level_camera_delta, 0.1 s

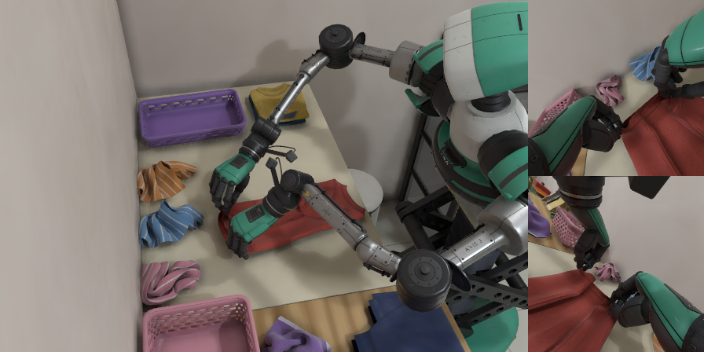R -93 955 875, -28 88 -37, -54 -47 -70, 0, tips 17 45 122, 22 56 125, 4 55 125, -12 50 122, -27 52 109. L -51 959 757, -12 99 -4, 93 12 35, 0, tips 14 -46 121, 22 -57 125, 4 -53 123, -12 -51 122, -28 -53 109. Base. Camera 1772, 0 69 72, 100 0 0

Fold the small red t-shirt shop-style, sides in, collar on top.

R504488503500495500500t501513494i498488495m500495498r500500500l500500500 L503491503499512504500t504487494i499513495m500502499r500500500l500500500 B500500500
